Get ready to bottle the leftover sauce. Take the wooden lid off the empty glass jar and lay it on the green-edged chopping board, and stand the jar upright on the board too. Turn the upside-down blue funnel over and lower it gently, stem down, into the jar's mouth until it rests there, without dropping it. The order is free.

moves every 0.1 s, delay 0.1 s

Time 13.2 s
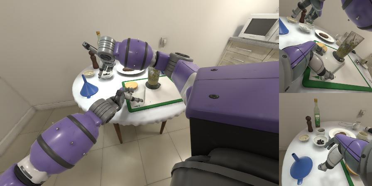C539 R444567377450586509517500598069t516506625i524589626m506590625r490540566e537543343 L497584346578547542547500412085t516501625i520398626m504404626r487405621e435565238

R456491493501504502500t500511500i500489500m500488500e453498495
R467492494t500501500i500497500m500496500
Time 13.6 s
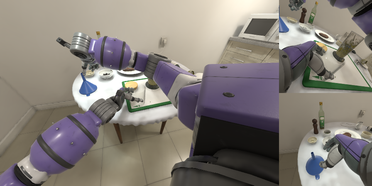C539 R426563374449585512522500598047t515516625i524578626m506578625r490540566e518543341 L497584346578547542547500412085t516501625i520398626m504404626r487405621e435565238

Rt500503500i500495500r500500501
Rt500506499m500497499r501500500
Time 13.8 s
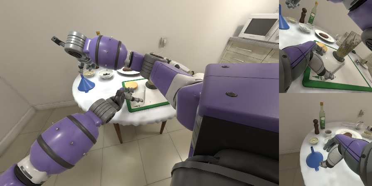C539 R423562374449585512523501597042t515519624i524576625m506576625r490540565e515542341 L497584346578547542547500412085t516501625i521398626m504404626r487405621e435565238

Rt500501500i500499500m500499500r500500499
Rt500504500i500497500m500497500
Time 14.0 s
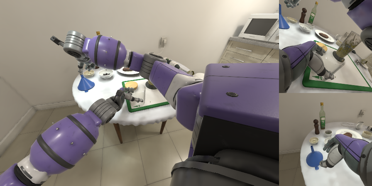C539 R423562374449585512523500597039t515520624i524573625m506574625r490540566e514542341 L497584346578547542547500412085t516501625i521398626m504404626r487405621e435565238

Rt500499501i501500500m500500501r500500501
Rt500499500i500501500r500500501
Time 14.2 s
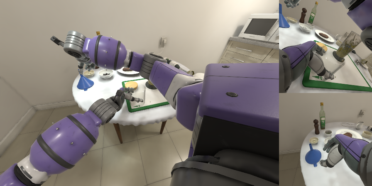C539 R423562374449585512523500597035t515522624i524572625m506572625r490540565e514542341 L497584346578547542547500412085t516501625i521398626m504404626r487405621e435565238

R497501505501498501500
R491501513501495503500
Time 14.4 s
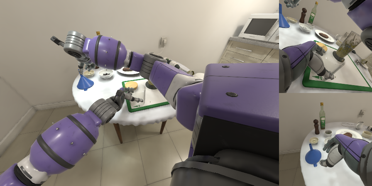C539 R423562374449585512523500597037t515521624i524573625m506573626r490540566e514542341 L497584346578547542547500412085t516501625i521398626m504404626r487405621e435565238

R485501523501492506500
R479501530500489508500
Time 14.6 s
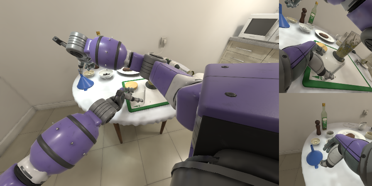C539 R420562377446584510519500598038t515520624i524574625m506573626r490540566e515543341 L497584346578547542547500412085t516501625i521398626m504404626r487405621e435565238

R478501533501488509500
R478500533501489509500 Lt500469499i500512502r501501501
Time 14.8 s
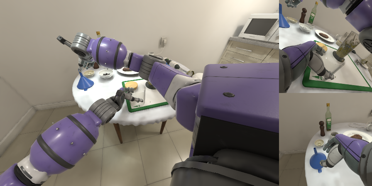C539 R416562384441581506511501599038t515520624i524574625m506573626r490540566e514543340 L497584346578547542547500412085t516501625i521398626m504404626r487405621e435565238

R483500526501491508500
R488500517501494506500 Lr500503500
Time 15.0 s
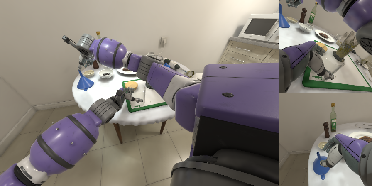C539 R411562390436577501503501600038t515520624i524574625m506573626r490540566e512544340 L497584346578547542547500412086t516502625i521398625m504404626r488405622e435565238

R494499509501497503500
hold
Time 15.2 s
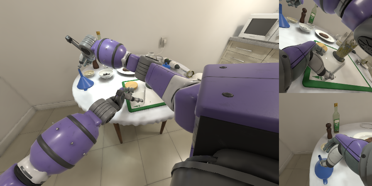C539 R409562393434575499499500600038t515520624i524574625m506573626r490540566e510544339 L497584346578547542547500412086t516502625i521398625m504404626r488406622e435565238

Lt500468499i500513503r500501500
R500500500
